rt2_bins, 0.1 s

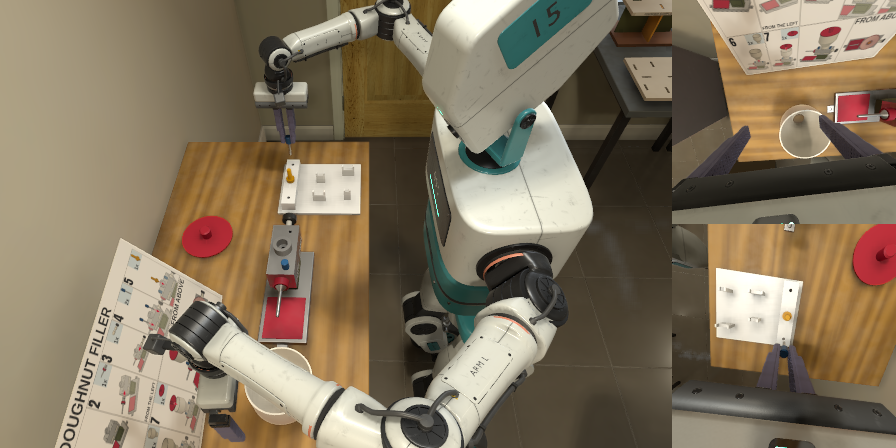R 458 -409 971, 1 0 -100, 100 -8 1, 15. L 510 299 1037, 0 0 -100, 0 -100 0, 128. Base. Camera 318 564 1864, 2 -60 -80, -100 3 -4

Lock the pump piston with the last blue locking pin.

0 128 142 133 128 128 128 255 128 128 128 128 128 128 0 128 128 128
